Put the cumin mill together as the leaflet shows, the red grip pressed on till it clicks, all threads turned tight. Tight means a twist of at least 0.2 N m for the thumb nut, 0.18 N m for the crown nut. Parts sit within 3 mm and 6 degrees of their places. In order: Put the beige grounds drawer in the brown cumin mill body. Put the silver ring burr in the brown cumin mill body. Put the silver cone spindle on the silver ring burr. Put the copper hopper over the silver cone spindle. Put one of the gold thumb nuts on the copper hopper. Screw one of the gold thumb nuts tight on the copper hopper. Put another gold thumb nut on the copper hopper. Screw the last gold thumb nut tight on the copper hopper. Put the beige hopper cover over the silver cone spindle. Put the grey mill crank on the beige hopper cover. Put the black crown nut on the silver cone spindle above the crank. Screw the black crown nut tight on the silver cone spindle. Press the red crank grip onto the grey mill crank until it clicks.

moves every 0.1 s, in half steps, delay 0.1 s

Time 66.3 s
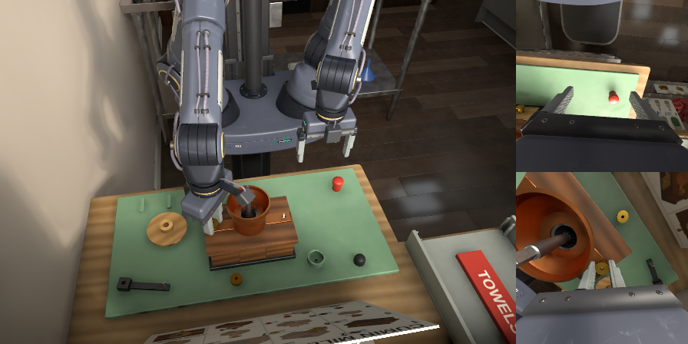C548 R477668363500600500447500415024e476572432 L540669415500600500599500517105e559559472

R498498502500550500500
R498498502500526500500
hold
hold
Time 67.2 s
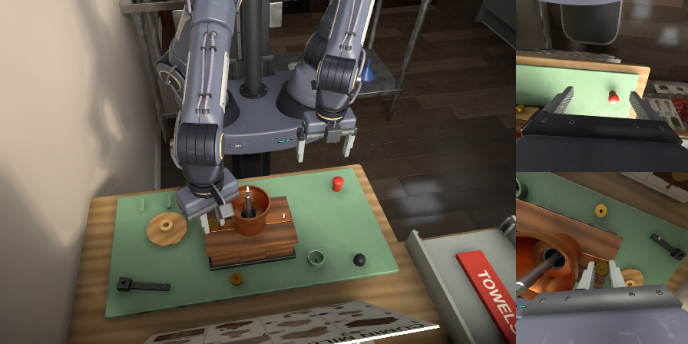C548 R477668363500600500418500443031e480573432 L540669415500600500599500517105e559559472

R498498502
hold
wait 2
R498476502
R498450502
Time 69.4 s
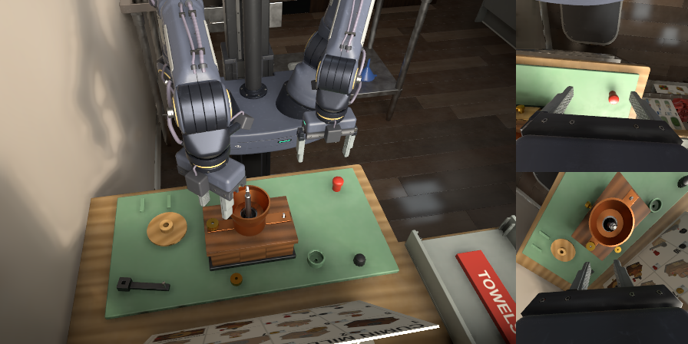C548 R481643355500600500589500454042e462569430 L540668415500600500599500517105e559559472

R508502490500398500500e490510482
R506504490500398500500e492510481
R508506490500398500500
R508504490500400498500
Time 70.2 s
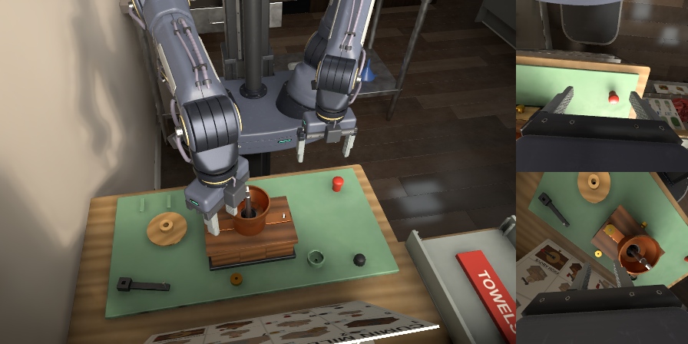C548 R485646350500600500548500588042e456573422 L540669415500600500599500517105e559559472

R506508490500400500500
R506508490500398500500
R508510490500396500500
R508512488500398498500
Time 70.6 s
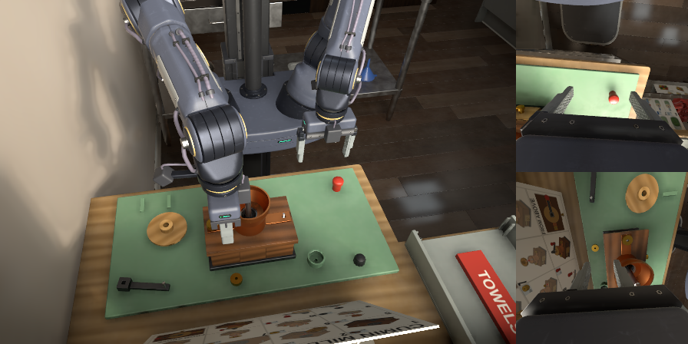C548 R486648347500600501473499596042e453577417 L540668415500600500599500517105e559559472

R508514488500400498500
R506516490500398500500
R506516490498398500500
R508520490498400500500
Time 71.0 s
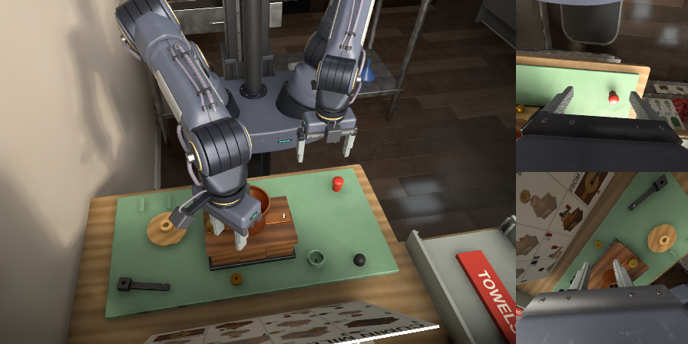C548 R488652344500600501414499551042e451581413 L540669415500600500599500517105e559559472

R506526490500414500500e500520482
R505536493500432500500e500520484
R503560497500460498500e498520482
R500582502
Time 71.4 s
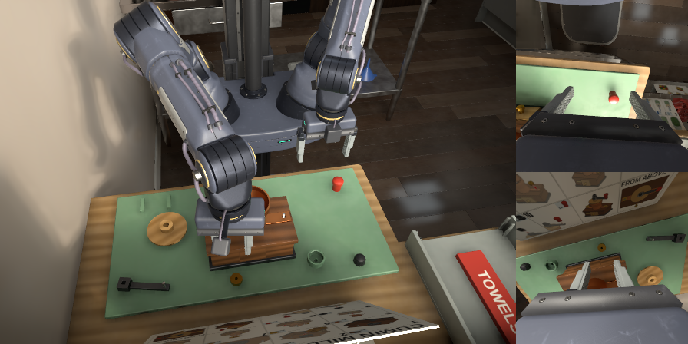C548 R489659342500600500400500495042e450585409 L540669415500600500599500517105e559559472

R498592502
R500590502
R500568502
R498544502
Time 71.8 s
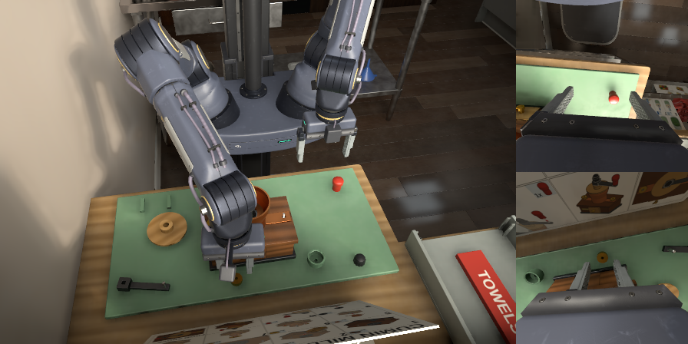C548 R489679342500600501400500493042e451591404 L540669415500600500599500517105e559559472

R498520502
hold
hold
R500498502
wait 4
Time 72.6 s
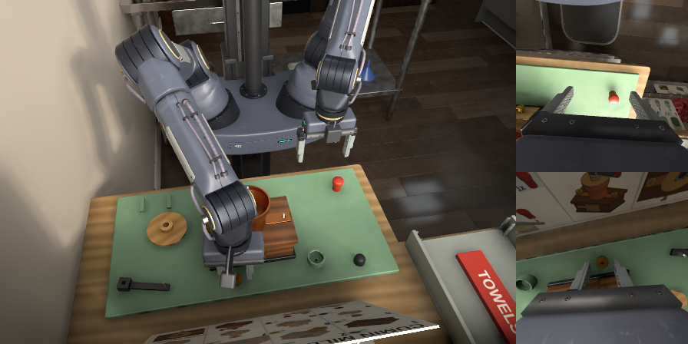C548 R489683342500600500400500493042e451593403 L540669415500600500599500517105e559559472

R500508502
R500518502
R498522502
R498518500
hold
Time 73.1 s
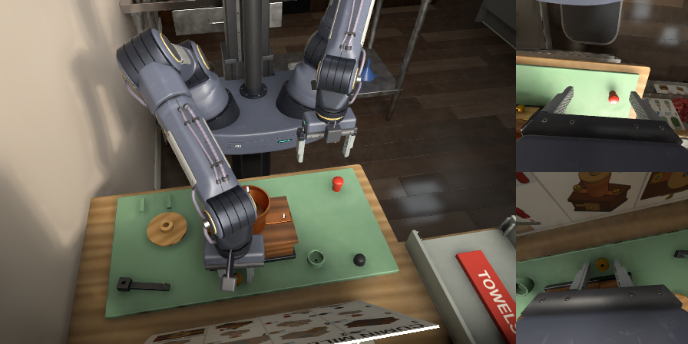C548 R489686342500600500400500493042e451594402 L540669415500600500599500517105e559559472

R500502502
R500498502500500500460
R500498502500500500460
R498498502500500500460
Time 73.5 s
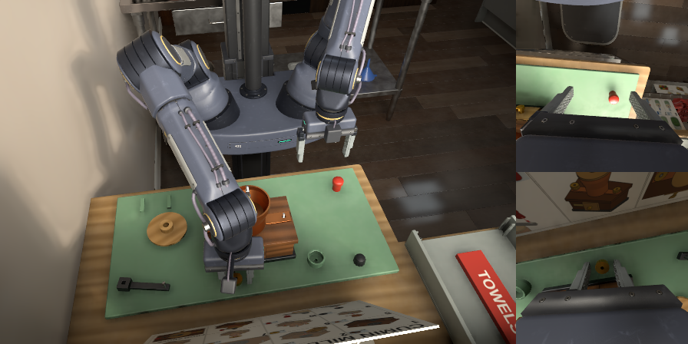C548 R489688342500600500400500493042e451595402 L540669415500600500599500517105e559559472

R498500502500500500460
hold
hold
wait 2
R500478502
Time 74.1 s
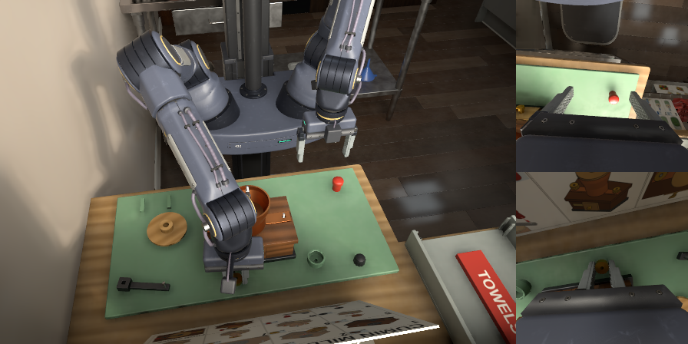C548 R489688342500600500400500493024e451595402 L540669415500600500599500517105e559559472

R505454503500498500500
R517430502498494500500
R531416503500488500500
R547412508500482500500
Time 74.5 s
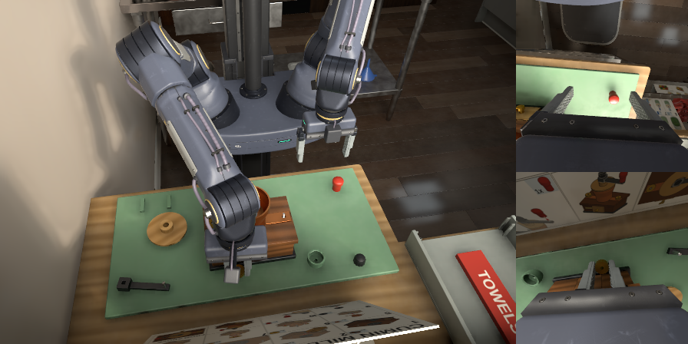C548 R492677342500600500401500490024e451592404 L540668415500600500599500517105e559559472

R556416512500476500500
R560424522500470500500
R560432530500466500500
R557438545500464500500
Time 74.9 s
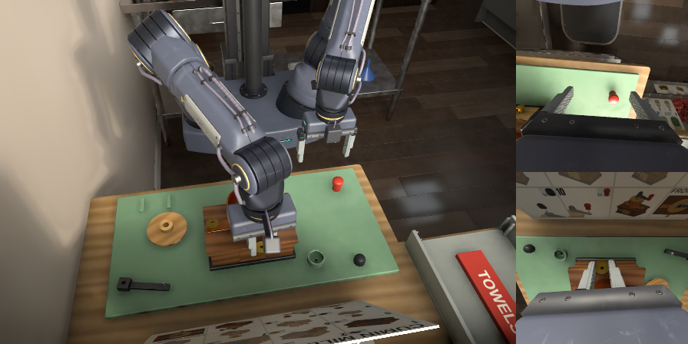C548 R504659346500600500405500470024e456588407 L540669415500600500599500517105e559559472

R550446559500460500500
R537460574500458500500
R522478583500460500500
R510504576500468500500
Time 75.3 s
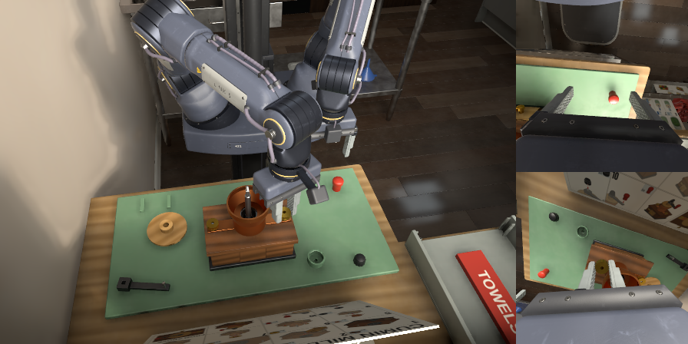C548 R514649359500600500418500443024e458582413 L540669415500600500599500517105e559559472

R501528559500476500500
R499536533502488500500
R499532513
R499520504
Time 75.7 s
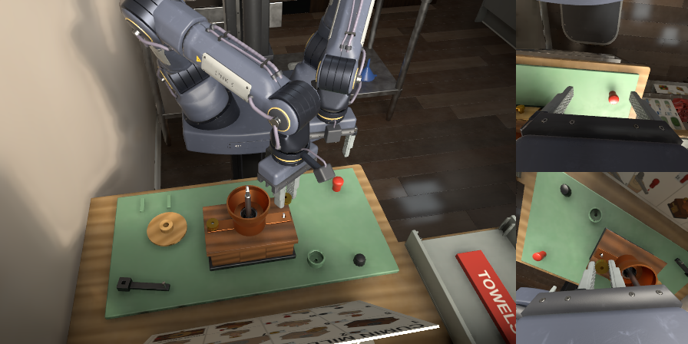C548 R514655370500600500427500431024e454577417 L540668415500600500599500517105e559559472

hold
hold
hold
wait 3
R500516502
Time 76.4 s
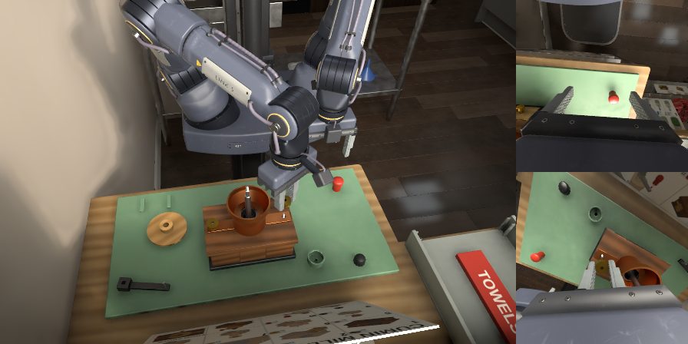C548 R514657370500600500427500432024e454578416 L540669415500600500599500517105e559559472

R500532502
R498536502
R498532502
R500528502
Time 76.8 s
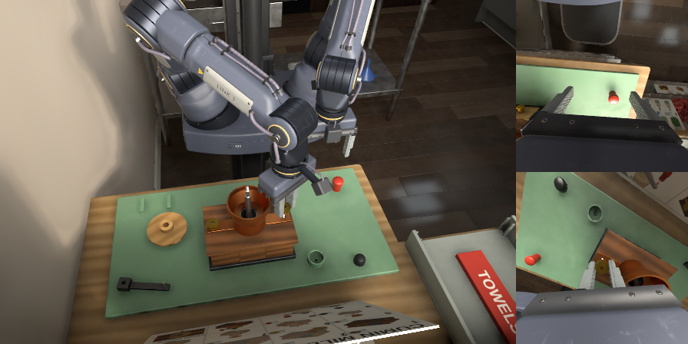C548 R514663370500600500427500431024e455579415 L540669415500600500599500517105e559559472

R498522502
R500512502
hold
hold
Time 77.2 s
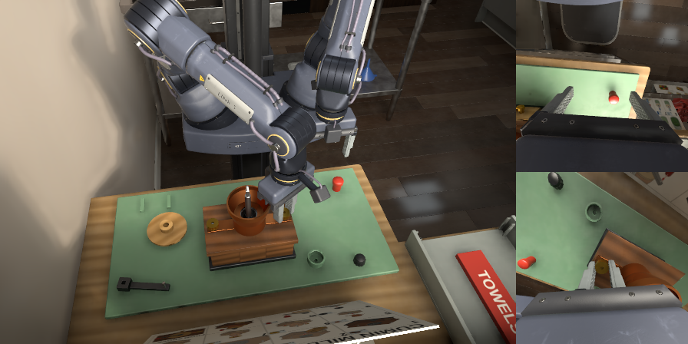C548 R514667370500600500427500432024e455581413 L540668415500600500599500517105e559559472

R500500502500546500500
R500500502500594500500e522486518
R500500502498612500500
R500500502498612500500
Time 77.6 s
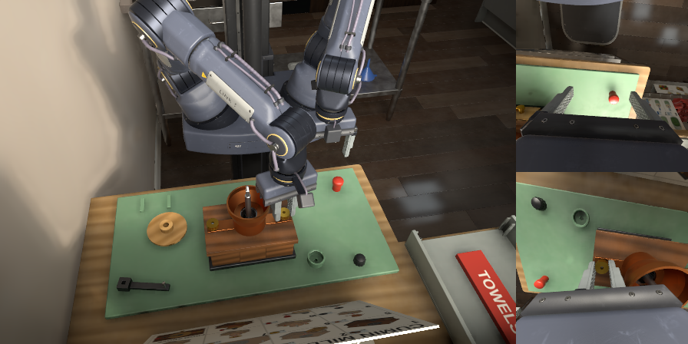C548 R514667370500600500405500470024e457579415 L540669415500600500599500517105e559559472

R500500502500612500500
R500500502500612500500
R500500502500610500500
R500500502500612500500
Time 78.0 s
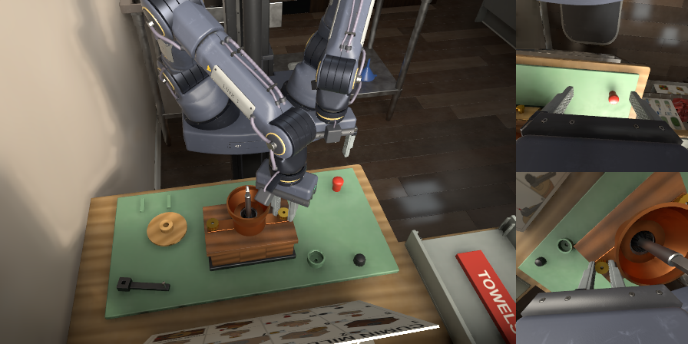C548 R514667370500600500414500552024e462577419 L540669415500600500599500517105e559559472

R500500502500612500500
R500500502500610500500
R500500502500612500500e533494521
R500500502500610500500
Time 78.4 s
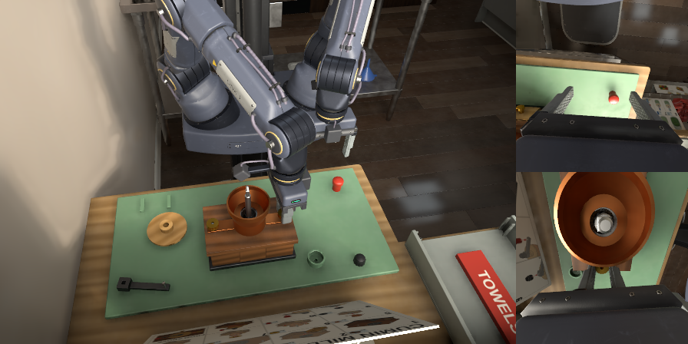C548 R514667370500600500483500598024e467575423 L540669415500600500599500517105e559559472

R500500502500610500500
R500500502500612500500
R501500504500610500500
R501500504500614500500
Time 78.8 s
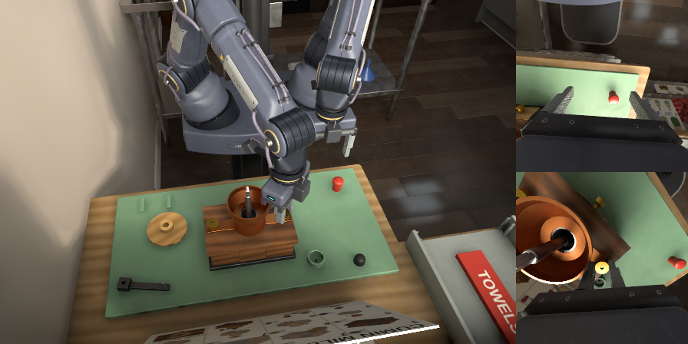C548 R514667370500600500562500579024e474574427 L540668415500600500599500517105e559559472

R501500504500612500500
R501500504500610500500e539504520
R501500504500612500500
R501500504500610500500
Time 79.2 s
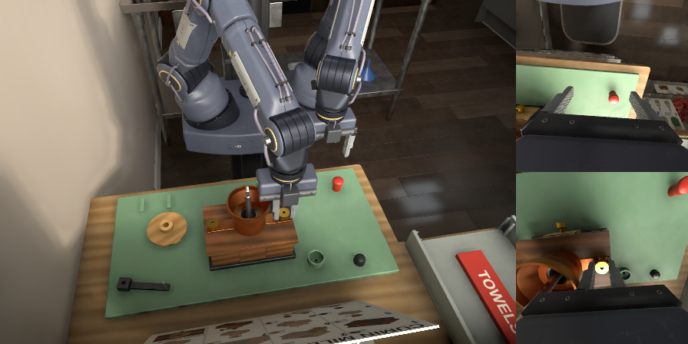C548 R514667370500600499600500505024e481574432 L540668415500600500599500517105e559559472

R501500504502612500500
R501500504502612500500
R501500504500610500500
R501500504500612500500e541516520
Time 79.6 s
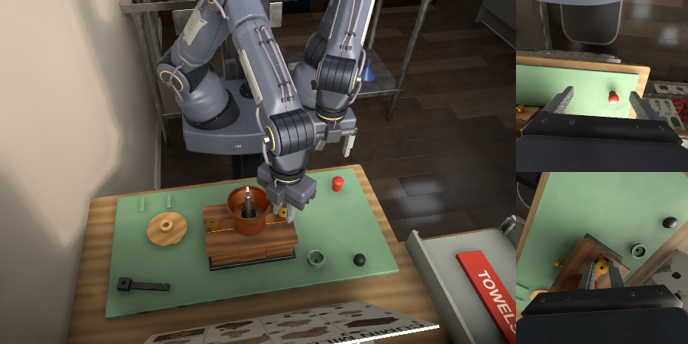C548 R514667370500600500570500429024e488575436 L540669415500600500599500517105e559559472

R502500502500612500500
R502500502500612500500
R502500502500610500500
R500500502500610500500
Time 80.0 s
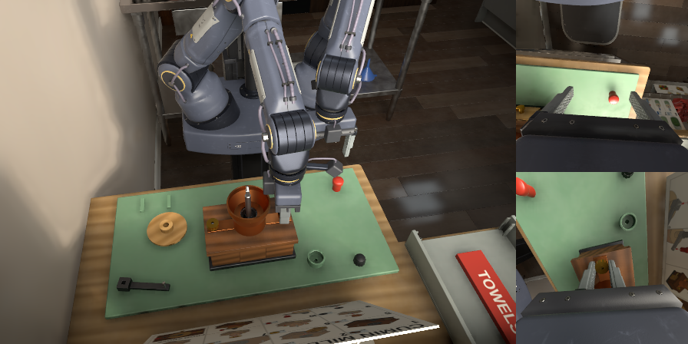C548 R514667370500600500493500400024e496579440 L540668415500600500599500517105e559559472

R500500502500612500500
R500500502500614500500e540528514
R500500502500610500500
R500500502500602500500
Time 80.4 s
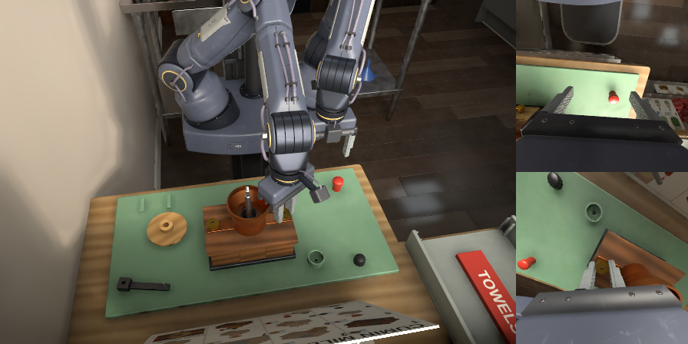C548 R514667370500600500420500440024e504583443 L540668415500600500599500517105e559559472

R500500502500564500500
R500500502500524500500
hold
hold
